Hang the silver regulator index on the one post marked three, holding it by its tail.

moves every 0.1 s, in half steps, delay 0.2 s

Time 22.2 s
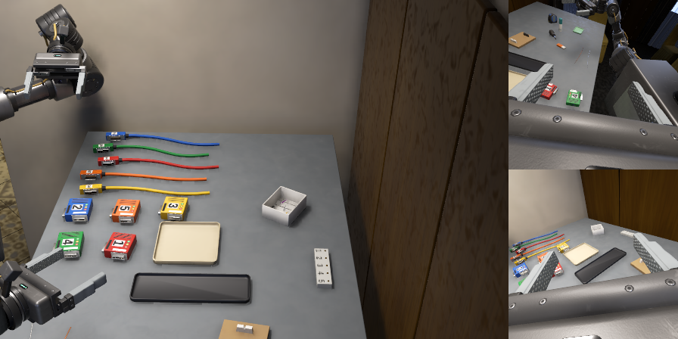C535 R425704462562507578578492438110e337747419 L382686588505529404400496493110e374720685

hold
R500494500 L500494500
R500482500e500482500 L500482500e500482500
R500466500e500466500 L500466500e500466500
R498450501e500452500 L498450499e500452500
R498444501e502448499 L498444501e500446500
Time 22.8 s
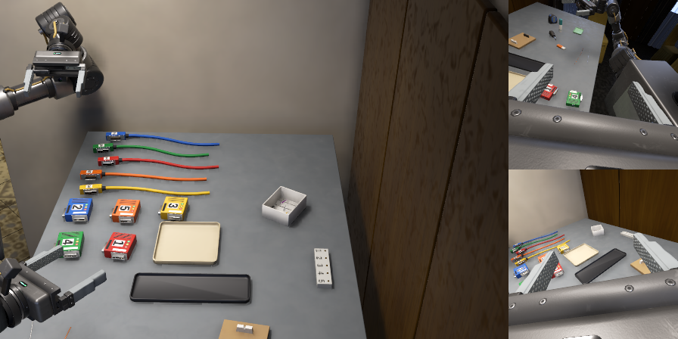C535 R425702462562507578578492438110e337745418 L382684588505529404400496493110e374719685

R499446502e502450499 L499448502e500448500
R500454500e500454500 L502454501e500454500
R500454500e500454500 L500454500e500454500
R500458500e498456501 L500458500e500458500
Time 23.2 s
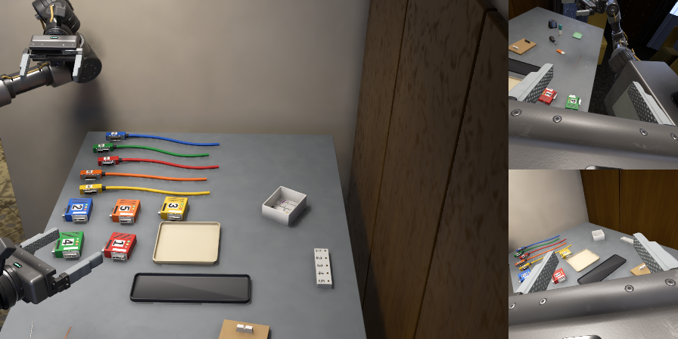C535 R425691462562507578578492438110e338736418 L382674588505529404400496493110e374708685

R500470500e495464503 L498470499e499470502
R500486500 L500486500
hold
hold
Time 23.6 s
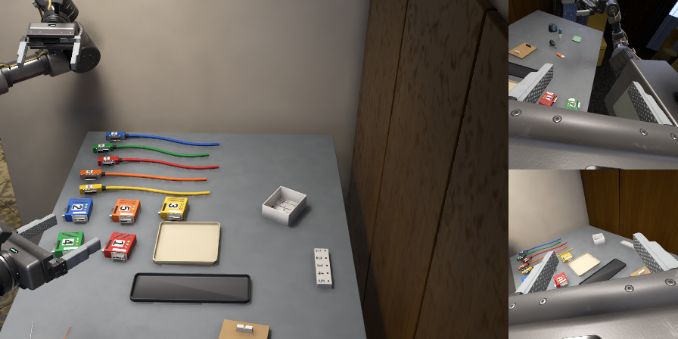C535 R425684462562507578578492438110e337727418 L382666588505529404400496493110e374700685

hold
hold
hold
B501500500
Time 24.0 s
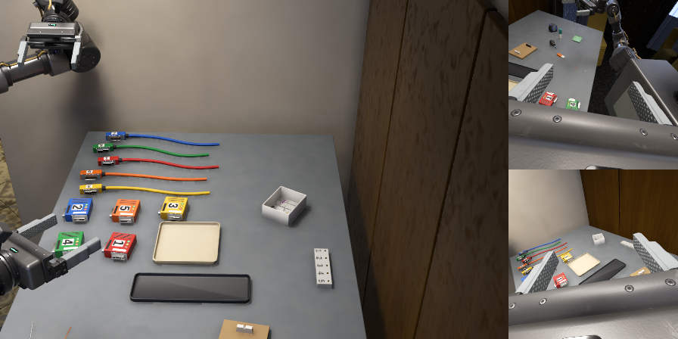C535 R425684462562507578578492438110e337727419 L382666588505529404400496493110e374700685

B504500500
B507500500
B507500500
B506500500
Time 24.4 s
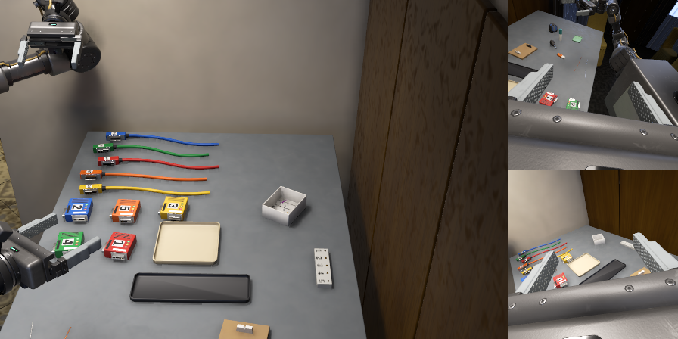C535 R426684463562507578578492438110e338727419 L383666589505529404400496493110e375700685

B504500500
hold
hold
hold
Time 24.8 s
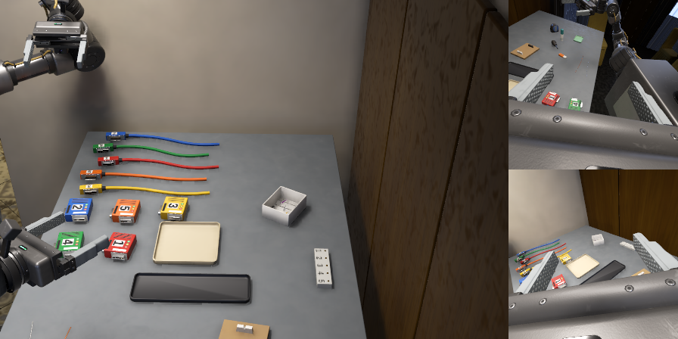C535 R428684464562507578578492438110e340727420 L385666590505529404400496493110e377700686

hold
hold
hold
hold
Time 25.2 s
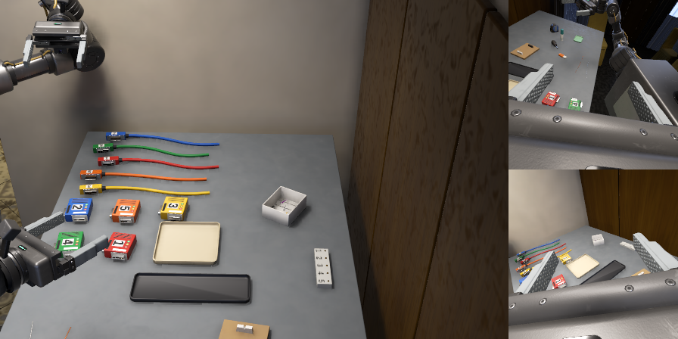C535 R428684464562507578578492438110e340727420 L385666590505529404400496493110e377700686

hold
hold
hold
hold
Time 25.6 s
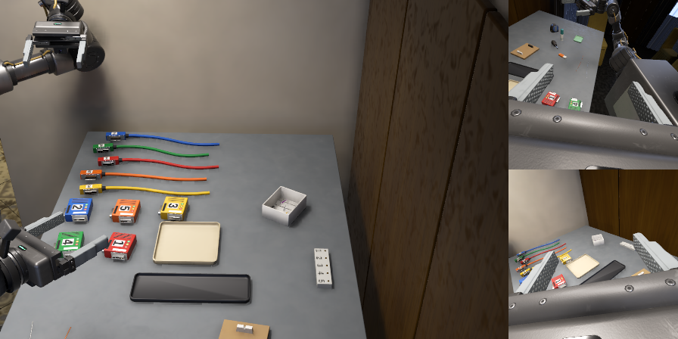C535 R428684464562507578578492438110e340727420 L385666589505529404400496493110e377700686

hold
hold
hold
hold
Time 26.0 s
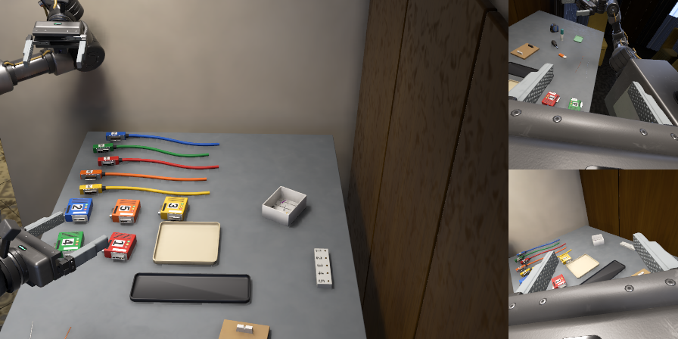C535 R428684464562507578578492438110e340727420 L385666590505529404400496493110e377700686

hold
hold
hold
hold
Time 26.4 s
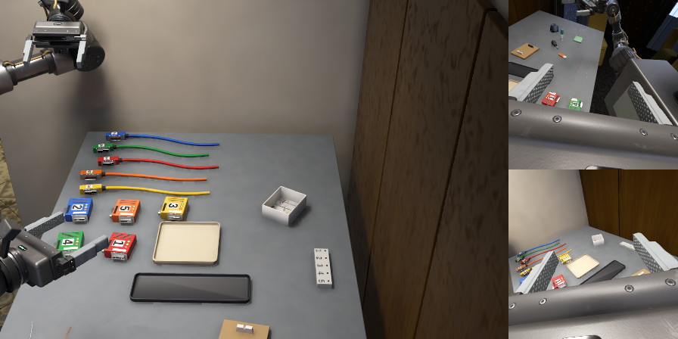C535 R428684464562507578578492438110e340727420 L385666590505529404400496493110e377700686

hold
B505500495
B516500483
B531499468
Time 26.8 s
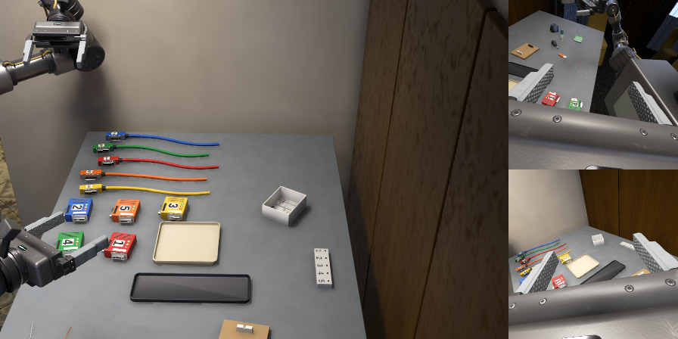C535 R428684464562507578578492438110e340727420 L385666589505529404400496493110e377700686

R508504500 B544498455
B553497446
R504502499 L506502499 B556497443
L501500496 B554497446
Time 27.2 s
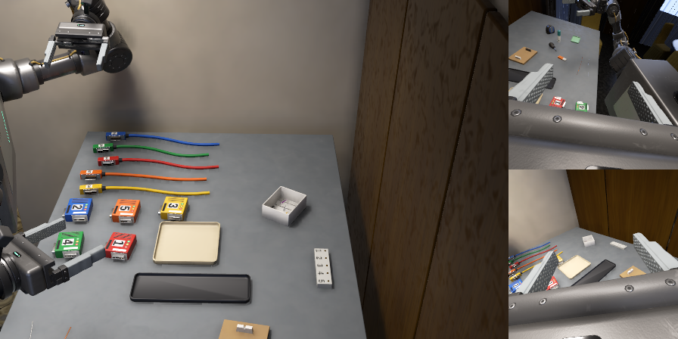C535 R430684456571507571571492430110e338727422 L401666586495529404400497504110e399700684

B548498452
B536499463
L494498502 B522499478
R494496502
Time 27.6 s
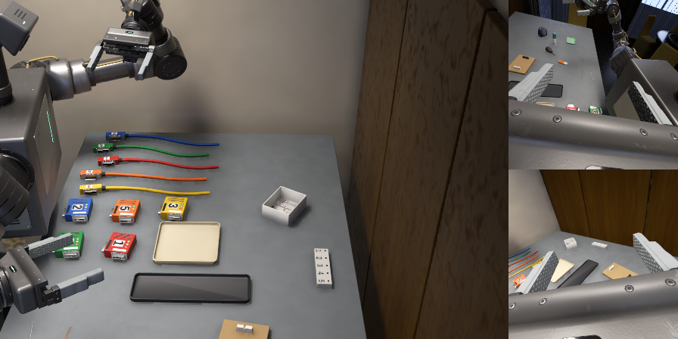C535 R434684445581507559559492420110e336727426 L425667578480529406402496520110e439700675

R492496502
hold
hold
R506502500 L506502500
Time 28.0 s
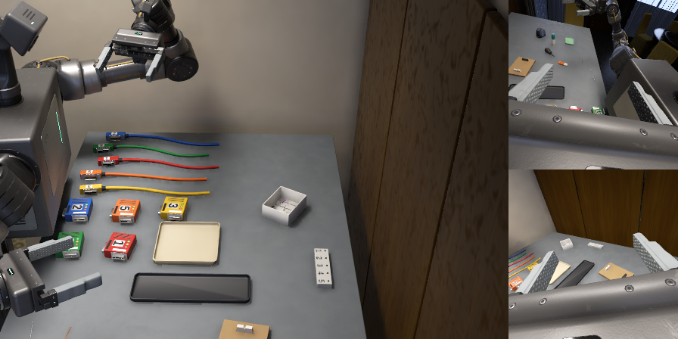C535 R433684444582507557557492418110e337726427 L427666577478529407403497522110e448700672

hold
hold
hold
hold
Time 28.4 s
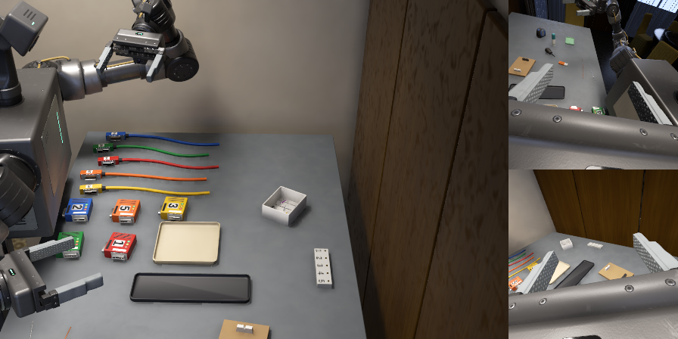C535 R434684444582507557557492418110e337727427 L428666577478529407403496522110e448700672

hold
R508506516506500508500
R519510536512500516500
R533518561518498526500
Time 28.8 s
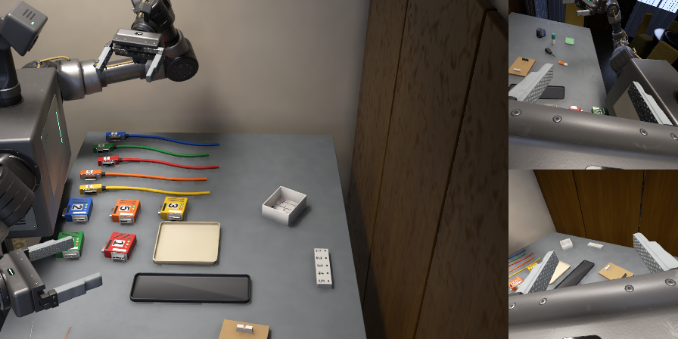C535 R434684444582507557557493418110e336727427 L428666577478529407403496522110e448700672

R543526579525500536500
R554532599533500545500
R560536611537502551500e566474475
R564536619537504555500e576464473
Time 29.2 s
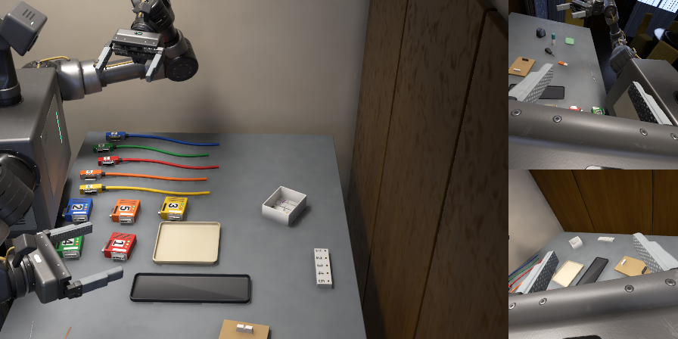C535 R441688456580515558556516419110e341726425 L428666577478529407403496522110e448700672

R564536619537508557500e586450472
R564536619535510557500e602434474
R564536619533512555485
R566536619533514555500
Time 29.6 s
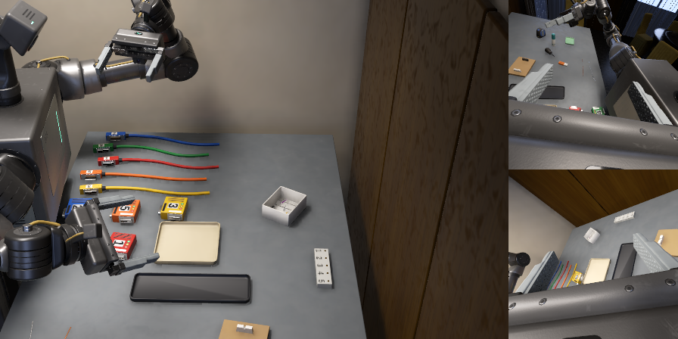C535 R453695479574528561540555427110e355719420 L428666577478529407403496522110e448700672

R566536619533516557478
R568536617531518557500
R568536617529520557487
R570536617529522557500e659430553
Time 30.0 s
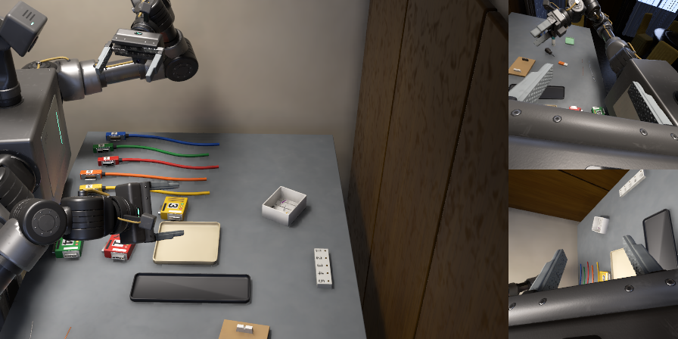C535 R466703503566541563507580440083e380704418 L428666577478529407403496522110e448700672

R570538619527524558487e655436567
R570542615525526558500e648446583
R570548615523528558487e640458593
R570550613521530556500
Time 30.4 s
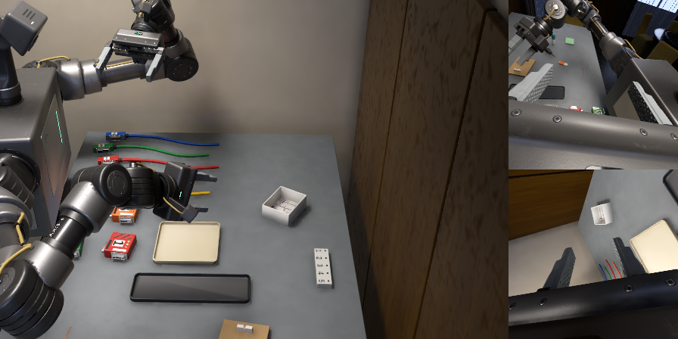C535 R480710525557553563466584458056e411690427 L428666577478529407403496522110e448700672

R570552611519530556487
R568556609517532556500
R568560607517534556487
R568566607515538554500
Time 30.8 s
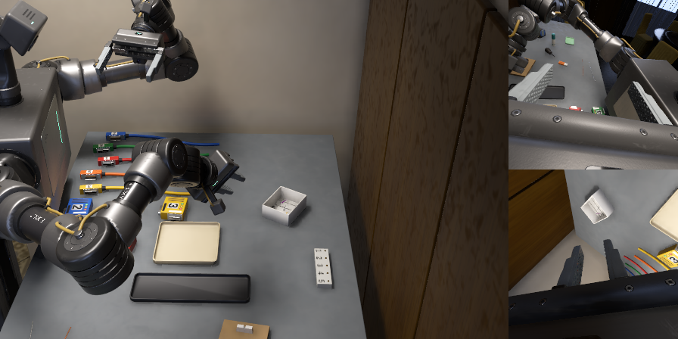C535 R494720547546565561430568480030e437684446 L428666577478529407403496522110e448700672

R570570605513538554491
R568576601511540554500e568522633
R566578597509540552500e556526633
R556574583507536546500e542526621
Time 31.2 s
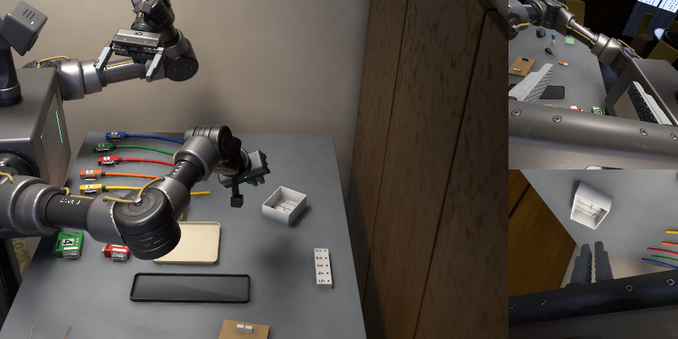C535 R507733568534574558408538506007e455686470 L428666577478529407403496522110e448700672

R545564569505532538500e532532609
R535548547503524528500e519526582
R525536534502518520500e511518558
R516524520502512512500
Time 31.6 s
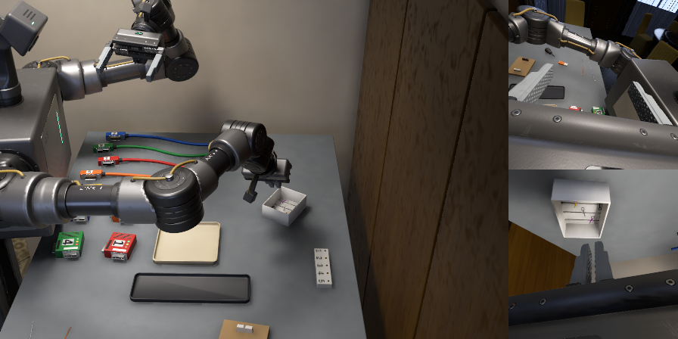C535 R518747584524580554405509529007e464691494 L428666577478529407403496522110e448700672

R510516514500508508500
R506508506500504504500
hold
hold
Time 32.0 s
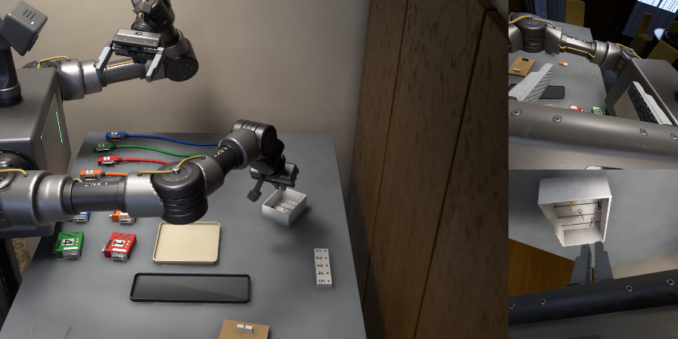C535 R521751588521582553407500536007e466694503 L428666577478529407403496522110e448700672

hold
R508508504
R514518510
R518532514500498500500
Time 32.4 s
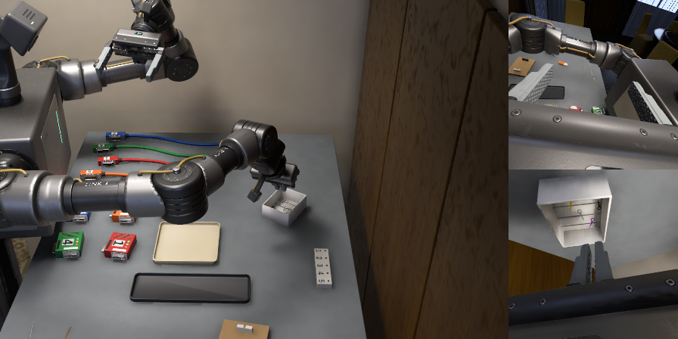C535 R521752588521582553407500537007e466694504 L428666577478529407403496522110e448700672

R516538512500496500500
R512536508
R506524502
R500516500
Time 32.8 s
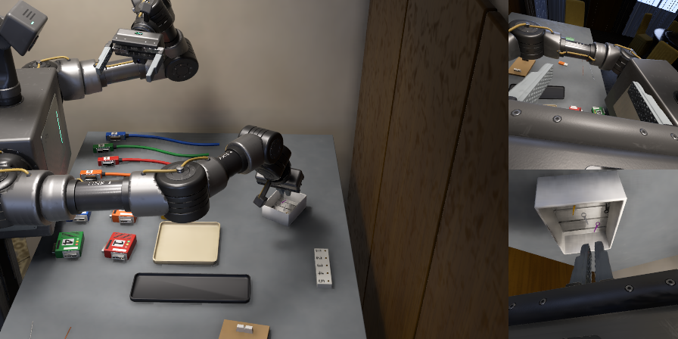C535 R524758590520582554406500535007e467697508 L428666577478529407403496522110e448700672

R500512500
hold
R500502502
hold
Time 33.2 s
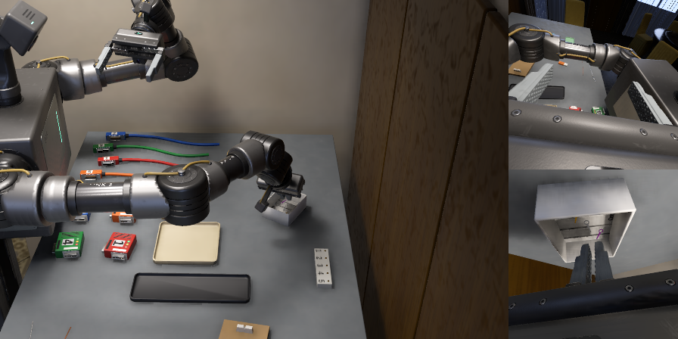C535 R525761590520582554406500535007e467700509 L428666577478529407403496522110e448700672

hold
hold
R500512498
R500522498
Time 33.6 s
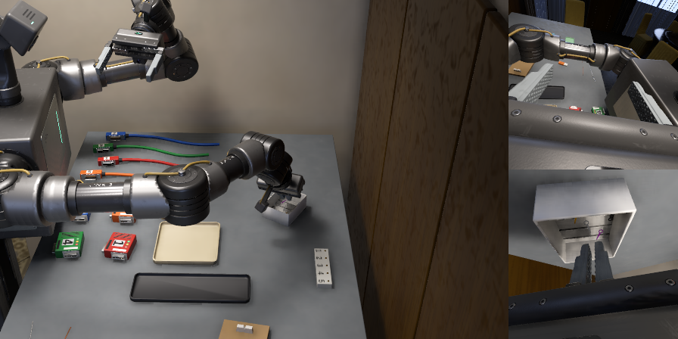C535 R525761591520582554406500535007e467700509 L428666577478529407403496522110e448700672

R500526498
R500518500
R498512500
R498506500
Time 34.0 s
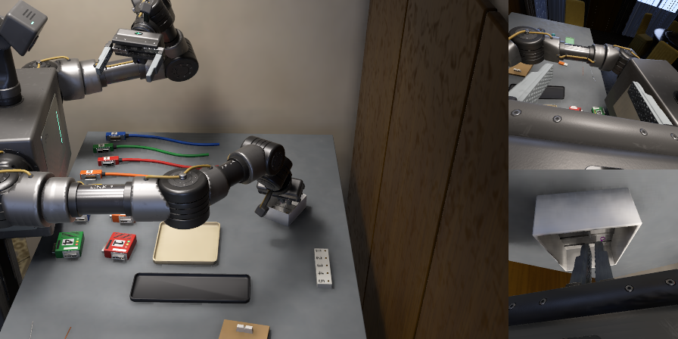C535 R525765590520582554406500535007e467702509 L428666577478529407403496522110e448700672

R500504500
hold
hold
R498500500500500500493
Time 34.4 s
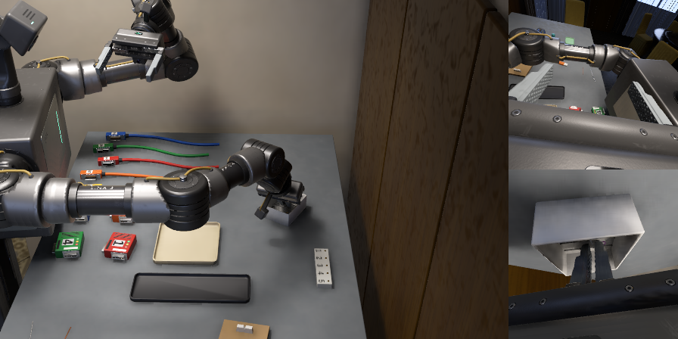C535 R525767590520582554406500535007e467703509 L428666577478529407403496522110e448700672

hold
hold
hold
hold
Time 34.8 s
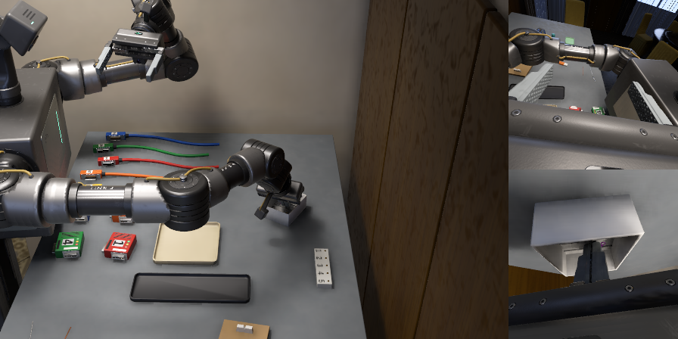C535 R524767590520582554406500535000e467703509 L428666577478529407403496522110e448700672

hold
R500490500
R500480500
R500468500
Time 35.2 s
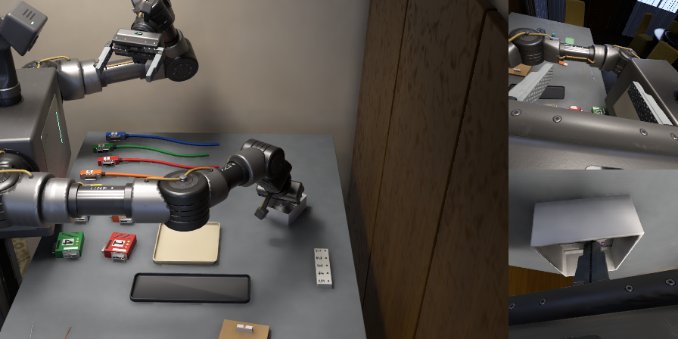C535 R524767590520582554406500535000e467703509 L428666577478529407403496522110e448700672

R500460500
R500452500
R500454500
R500470500
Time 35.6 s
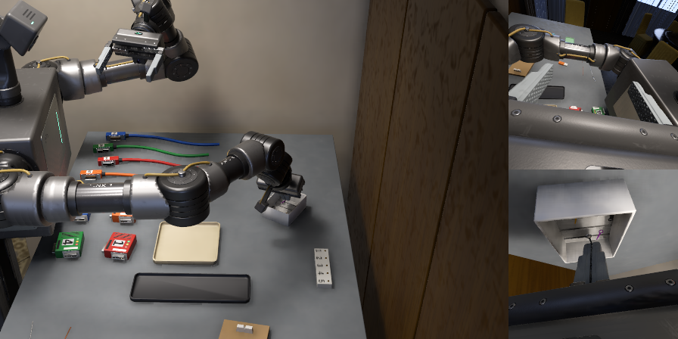C535 R525760590520582554406500535000e467700509 L428666577478529407403496522110e448700672

hold
R500498500
hold
hold
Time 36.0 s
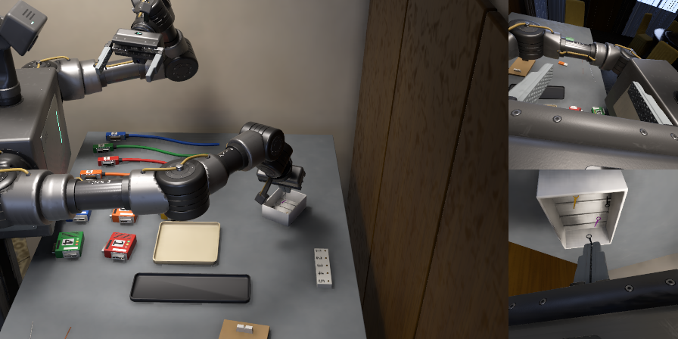C535 R525755590520582554406500535000e467696509 L428666577478529407403496522110e448700672

R506492486500506500500
R513486470498514500500
R527484443498524502500
R537486423498534504500
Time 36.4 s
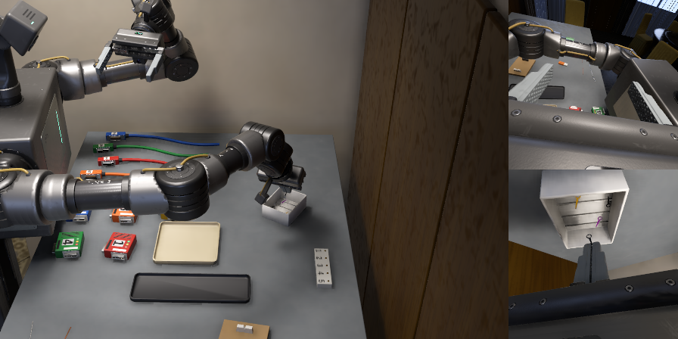C535 R525754589521582553407500537000e467696509 L428666577478529407403496522110e448700672

R542492409498538504500e495486456
R544498407496540504500
R544500405496540502500
R542500407496540502500
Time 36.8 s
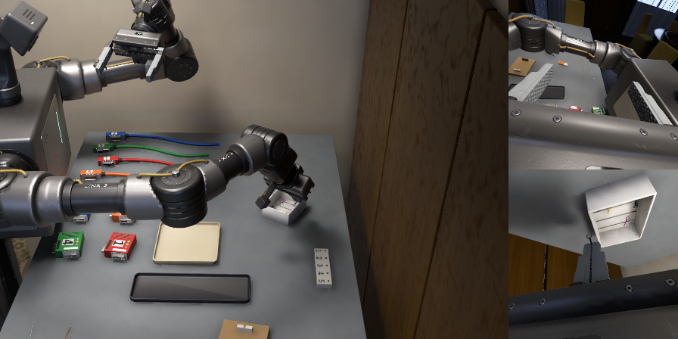C535 R532752574531583546418499557000e466694501 L428666577478529407403496522110e448700672

R544500405496540504500
R544500405496540504500
R544500405496540504500
R542506407496540502500
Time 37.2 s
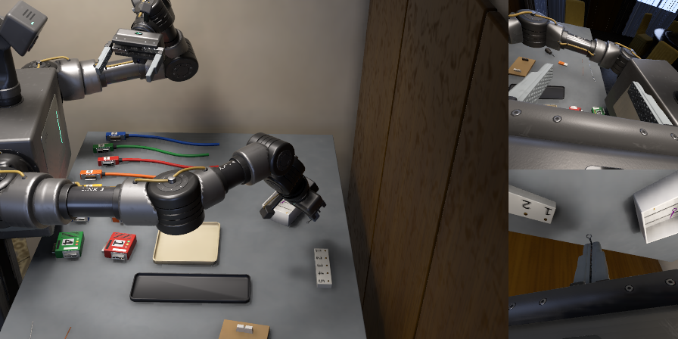C535 R540752557539585536434499575000e465694495 L428666577478529407403496522110e448700672

R538518415496540502500
R533530425496536502500
R523534448496528502500
R515532468498520502500
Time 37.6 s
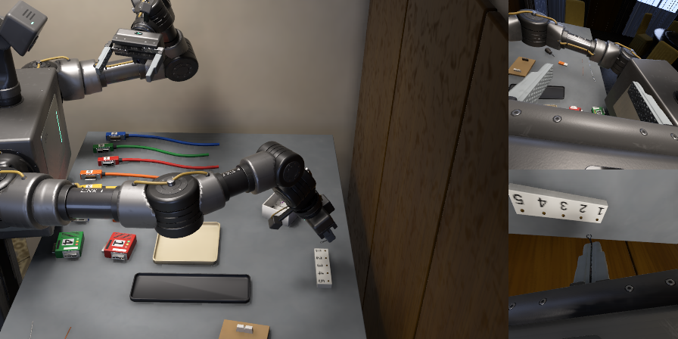C535 R549754538545587521459499591000e464694493 L428666577478529407403496522110e448700672

R508524484498512502500
R504518490498508500500
hold
R500504498500502500500
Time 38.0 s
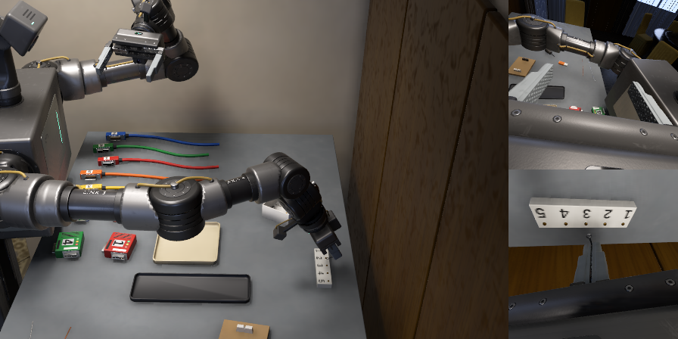C535 R552760531546588514471500596000e465697495 L428666577478529407403496522110e448700672

hold
hold
hold
R498508500
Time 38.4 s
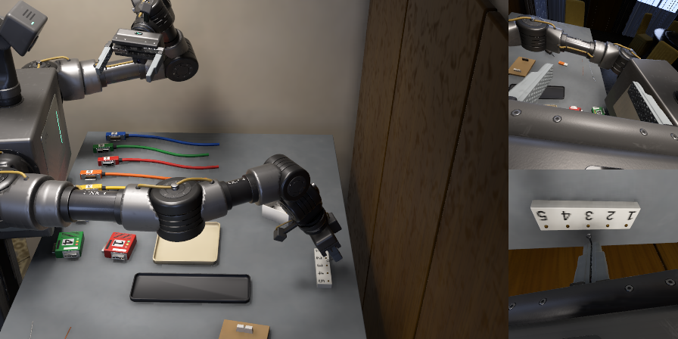C535 R552761531546588513473500596000e465698495 L428666577478529407403496522110e448700672

R498516500
R498516500
R498510500
R500504500
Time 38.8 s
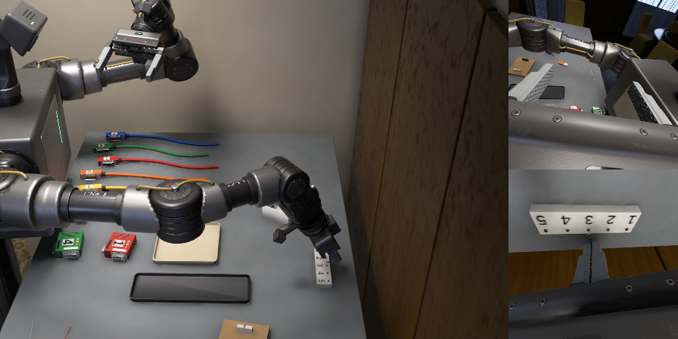C535 R552763531546588513473500596000e465699495 L428666577478529407403496522110e448700672

R500502500
hold
hold
hold
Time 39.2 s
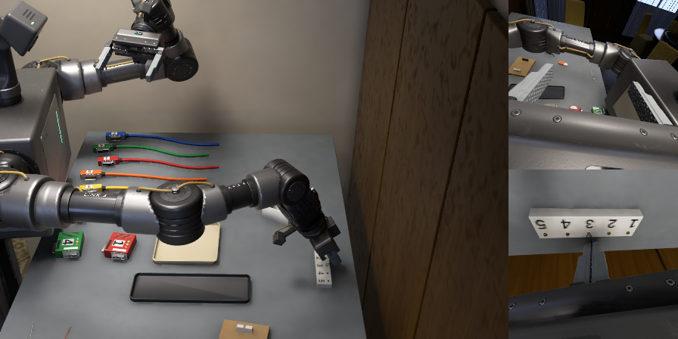C535 R552764531546588513473500596000e465700495 L428666577478529407403496522110e448700672

R500500500
R500502500
R500504500
R500504500
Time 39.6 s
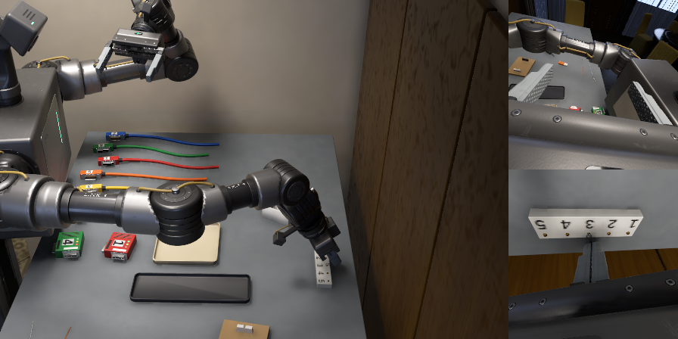C535 R552764531546588513473500596000e465700495 L428666577478529407403496522110e448700672

hold
hold
R498500500
hold
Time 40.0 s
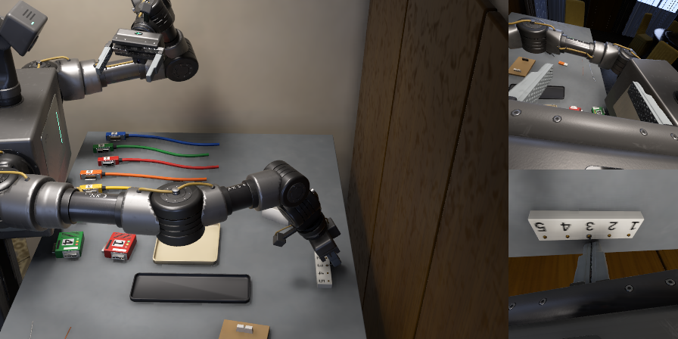C535 R552765531546588513473500596000e465700495 L428666577478529407403496522110e448700672

hold
R500500500500500500510
R500500500500500500508
hold
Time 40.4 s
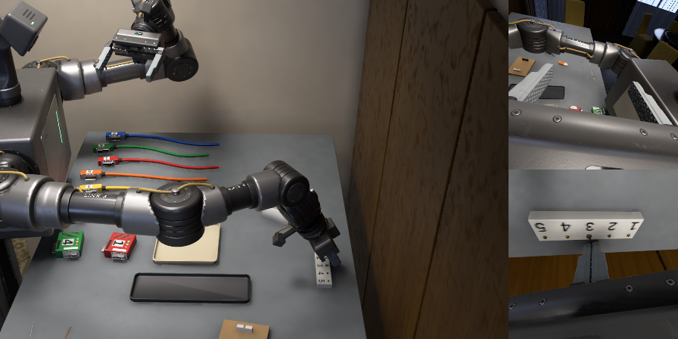C535 R552765531546588513473500596000e465700494 L428666577478529407403496522110e448700672

hold
hold
hold
R500496500500500500503
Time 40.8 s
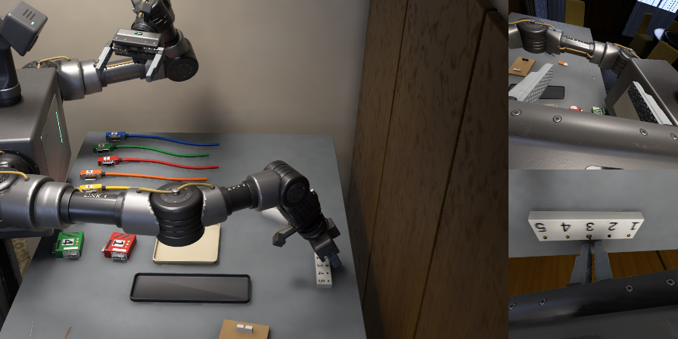C535 R552765531546588513473500596007e465700494 L428666577478529407403496522110e448700672

R500490500
R498482500500500500507e498480498
R496472500e496476494
R492458498500500500514
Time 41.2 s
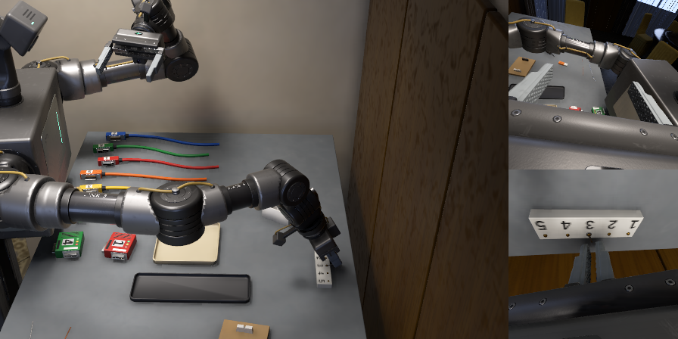C535 R552764531546588513473500596015e465700494 L428666577478529407403496522110e448700672

R486442496
R480436494500500500511
R478438492
R482456494
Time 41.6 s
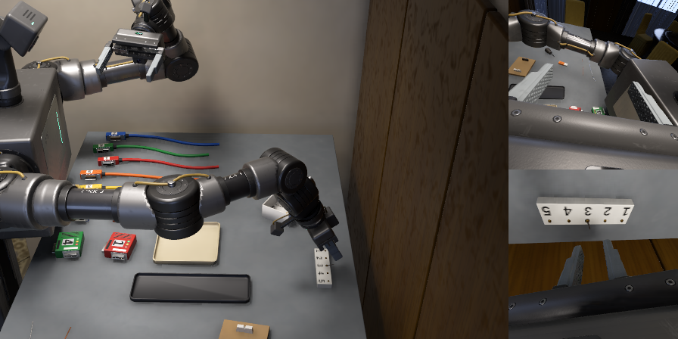C535 R550755530547588513473500596036e464695493 L428666577478529407403496522110e448700672

hold
R498496500
hold
hold
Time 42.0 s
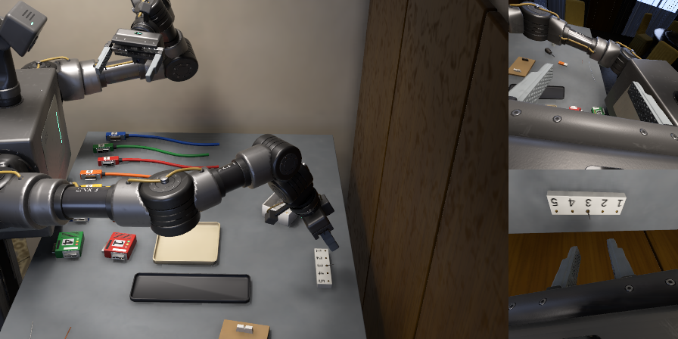C535 R547748529547587513473500596040e463690489 L428666577478529407403496522110e448700672

hold
hold
hold
hold
